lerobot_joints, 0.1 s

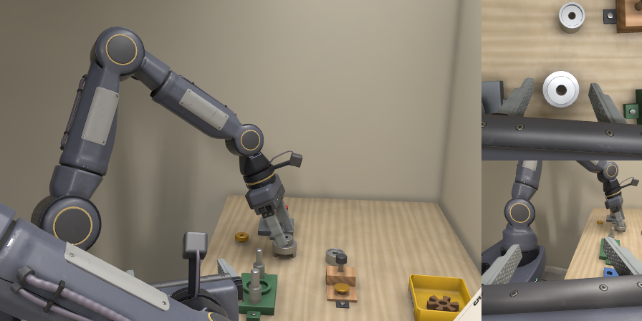R joints 20 26 20 106 47 88 53, 353 -61 204, -38 92 -12, 92 39 2, 110. L joints 39 13 7 105 -6 33 143, 448 437 52, 41 -3 -91, -7 -100 0, 74. Torso joints 444. Base. Camera 550 -707 560, -16 94 -29, 99 17 0
{"right_j1.pos": 20.4, "right_j2.pos": 26.2, "right_j3.pos": 19.9, "right_j4.pos": 105.9, "right_j5.pos": 46.9, "right_j6.pos": 88.0, "right_j7.pos": 53.1, "right_grip.pos": 100, "left_j1.pos": 38.6, "left_j2.pos": 12.7, "left_j3.pos": 7.0, "left_j4.pos": 104.6, "left_j5.pos": -5.5, "left_j6.pos": 33.0, "left_j7.pos": 143.3, "left_grip.pos": 67, "t1.pos": 444.4, "forward.pos": 0.0, "left.pos": 0.0, "turn_left.pos": 0.0}

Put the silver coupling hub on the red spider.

{"right_j1.pos": 20.4, "right_j2.pos": 26.2, "right_j3.pos": 19.9, "right_j4.pos": 105.9, "right_j5.pos": 46.9, "right_j6.pos": 88.0, "right_j7.pos": 53.1, "right_grip.pos": 100, "left_j1.pos": 42.0, "left_j2.pos": 14.4, "left_j3.pos": 10.3, "left_j4.pos": 105.5, "left_j5.pos": -7.4, "left_j6.pos": 30.5, "left_j7.pos": 144.3, "left_grip.pos": 67, "t1.pos": 444.4, "forward.pos": 0.0, "left.pos": 0.0, "turn_left.pos": 0.0}
